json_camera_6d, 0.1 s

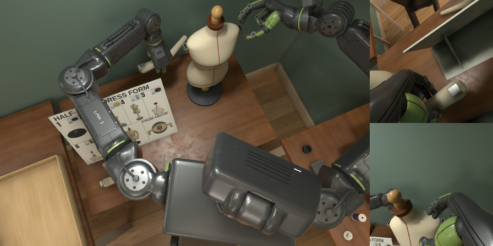R 175 -274 719, -75 35 56, -22 -93 29, 43, tips 15 18 125, 23 76 125, 7 76 125, -9 40 65, -21 39 60. L -115 -241 1002, -16 -9 98, -45 -88 -15, 25, tips 15 -27 124, 23 -67 125, 6 -67 125, -10 -42 56, -22 -42 51. Base. Camera 1109, -1 -26 -97
{"right": {"position": [0.175, -0.274, 0.719], "rotation": [-0.626, -0.092, -0.774, -0.218, -0.933, 0.288], "gripper": 0.043, "thumb": [0.015, 0.018, 0.125], "index": [0.023, 0.076, 0.125], "middle": [0.007, 0.076, 0.125], "ring": [-0.009, 0.040, 0.065], "little": [-0.021, 0.039, 0.060]}, "left": {"position": [-0.115, -0.241, 1.002], "rotation": [-0.881, 0.463, -0.101, -0.446, -0.882, -0.153], "gripper": 0.025, "thumb": [0.015, -0.027, 0.124], "index": [0.023, -0.067, 0.125], "middle": [0.006, -0.067, 0.125], "ring": [-0.010, -0.042, 0.056], "little": [-0.022, -0.042, 0.051]}, "base": [0.000, 0.000, 0.000]}

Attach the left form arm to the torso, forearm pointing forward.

{"right": {"position": [0.141, -0.234, 0.684], "rotation": [-0.786, -0.109, -0.608, -0.097, -0.950, 0.296], "gripper": 0.043, "thumb": [0.015, 0.018, 0.125], "index": [0.023, 0.076, 0.125], "middle": [0.007, 0.077, 0.125], "ring": [-0.009, 0.040, 0.065], "little": [-0.021, 0.039, 0.060]}, "left": {"position": [-0.140, -0.234, 0.950], "rotation": [-0.843, 0.524, -0.120, -0.506, -0.848, -0.156], "gripper": 0.010, "thumb": [0.016, -0.041, 0.120], "index": [0.022, -0.060, 0.123], "middle": [0.006, -0.059, 0.122], "ring": [-0.010, -0.042, 0.056], "little": [-0.021, -0.041, 0.052]}, "base": [0.000, 0.000, 0.000]}
